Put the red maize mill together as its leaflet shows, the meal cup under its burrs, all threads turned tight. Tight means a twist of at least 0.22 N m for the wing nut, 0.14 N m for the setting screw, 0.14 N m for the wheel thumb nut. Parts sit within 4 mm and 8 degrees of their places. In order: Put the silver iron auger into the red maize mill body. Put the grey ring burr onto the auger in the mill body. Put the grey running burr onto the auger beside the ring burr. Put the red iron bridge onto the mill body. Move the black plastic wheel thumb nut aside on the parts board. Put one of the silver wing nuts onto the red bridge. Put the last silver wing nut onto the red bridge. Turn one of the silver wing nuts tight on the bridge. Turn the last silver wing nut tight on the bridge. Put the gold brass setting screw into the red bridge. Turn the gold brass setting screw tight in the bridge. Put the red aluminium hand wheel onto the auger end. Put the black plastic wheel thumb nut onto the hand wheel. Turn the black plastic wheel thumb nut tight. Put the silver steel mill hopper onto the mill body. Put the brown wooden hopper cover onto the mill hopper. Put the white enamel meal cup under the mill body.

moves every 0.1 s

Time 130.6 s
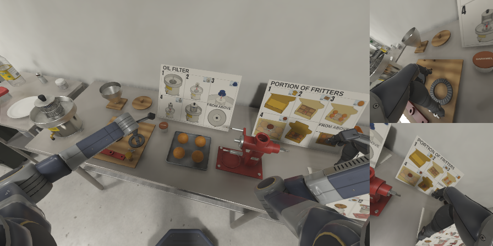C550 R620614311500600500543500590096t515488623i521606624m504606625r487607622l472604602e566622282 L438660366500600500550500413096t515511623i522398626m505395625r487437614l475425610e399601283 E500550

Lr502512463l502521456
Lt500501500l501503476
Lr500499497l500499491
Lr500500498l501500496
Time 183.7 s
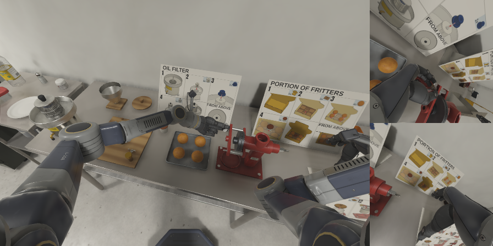C550 R620614311500600500543500590096t515488623i521606624m504606625r487607622l472604602e566622282 L545634357596508473491418443017t516469624i524438626m506438625r490460563l479461558e431591310 E500550

Lr500500502
Lr500500502
Lr500500502
L498500498r500500502
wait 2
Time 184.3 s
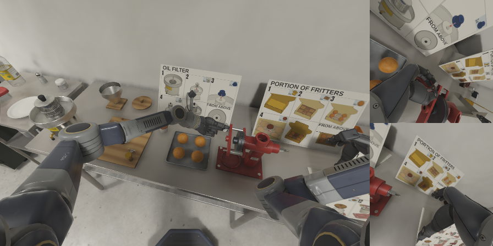C550 R620614311500600500543500590096t515488623i521606624m504606625r487607622l472604602e566622282 L545634356596508473491418443017t516469624i524438626m506437625r490460566l479461559e431591309 E500550

L498499499
hold
L497499499t499504500i500496500m500496500
L486499502501501500500t499508500i500492500m500492500
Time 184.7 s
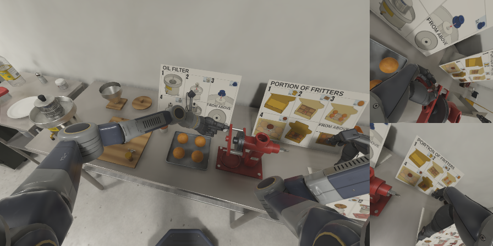C550 R620614311500600500543500590096t515488623i521606624m504606625r487607622l472604602e566622282 L543634356596508473491418443021t515471624i524435626m506435625r490460566l479461559e430591309 E500550

L473499506503502501500e485499496
L464499506507505504500t500504500
L459500505511508508500
L457501502513510509500
